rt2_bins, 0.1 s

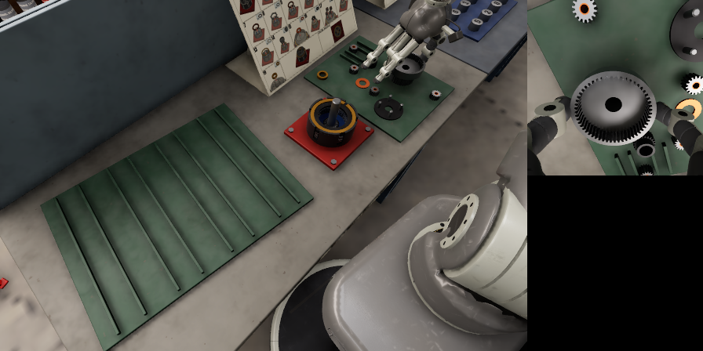R 476 -471 66, 0 0 -100, 24 97 0, 87, tips 0 -58 176, 30 118 163, 0 52 178, -30 118 162. Base. Camera 137 269 670, 41 -29 -86, -60 -80 -2

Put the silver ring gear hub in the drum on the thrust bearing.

0 128 128 129 128 128 128 134 128 131 127 128 126 129 128 125 127 128 126 129 128 128 128
